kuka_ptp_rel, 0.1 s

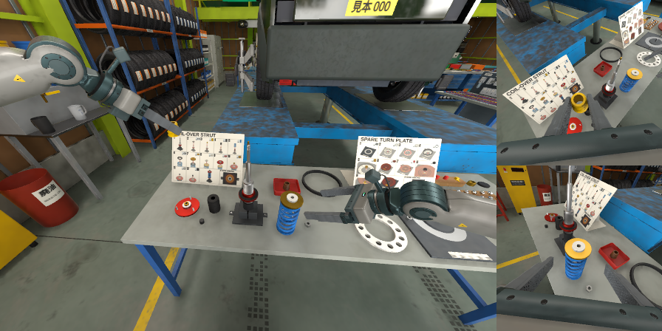R joints 79 79 -89 136 -110 35 15, 529 -240 217, 52 58 -63, 75 -66 1, 122. L joints 118 60 -94 111 -79 62 13, 637 239 448, 51 -44 -73, -66 -75 -1, 37. Torso joints 682. Base. Head 0 36. Camera 141 0 663, 81 0 -59, 0 -100 0

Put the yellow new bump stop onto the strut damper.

R: PTP_REL {A1 -2.31, A2 -0.56, A3 -1.39, A4 -1.57, A5 -1.46, A6 -3.15, A7 -1.68}
L: PTP_REL {A1 0.11, A2 -2.65, A3 -0.20, A4 -0.27, A5 -0.15, A6 -0.83, A7 1.22}
L: GRIP(31.0)
